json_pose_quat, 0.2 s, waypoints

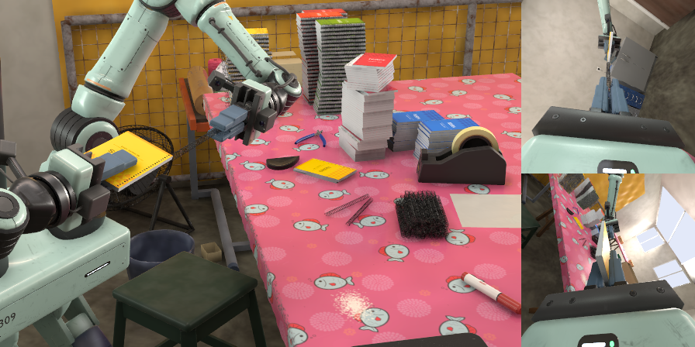R 308 -88 332, -8 100 -3, 34 6 94, 9. L 306 128 320, 16 -99 0, -28 -5 -96, 8. Camera 1024 -761 712, -54 75 -38, 82 58 -2
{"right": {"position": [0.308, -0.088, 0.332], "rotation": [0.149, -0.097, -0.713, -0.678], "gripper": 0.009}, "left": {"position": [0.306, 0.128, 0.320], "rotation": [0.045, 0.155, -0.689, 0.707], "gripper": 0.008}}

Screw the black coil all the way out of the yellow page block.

{"right": {"position": [0.309, -0.090, 0.331], "rotation": [0.149, -0.097, -0.714, -0.677], "gripper": 0.000}, "left": {"rotation": [0.041, 0.149, -0.690, 0.707], "gripper": 0.018}}
